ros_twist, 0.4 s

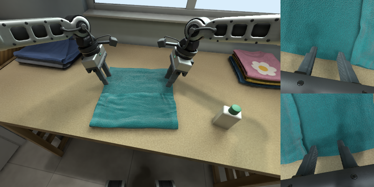R 500 -116 41, -3 26 -96, 100 -5 -5, 42. L 512 140 41, -6 -25 -97, -100 5 5, 42. Base. Head 0 50. Camera 117 0 410, 64 0 -77, 0 -100 0

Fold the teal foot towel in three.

right_twist: {linear: {x: 0.126, y: -0.014, z: 0.019}, angular: {x: -0.10, y: -0.04, z: -0.01}}
right_gripper: {position: 0.042}
left_twist: {linear: {x: 0.127, y: -0.002, z: 0.021}, angular: {x: -0.09, y: -0.07, z: 0.00}}
left_gripper: {position: 0.042}
cmd_vel: {linear: {x: 0.000, y: 0.000}, angular: {z: 0.000}}
head: {pan: 0.00, tilt: 0.00}
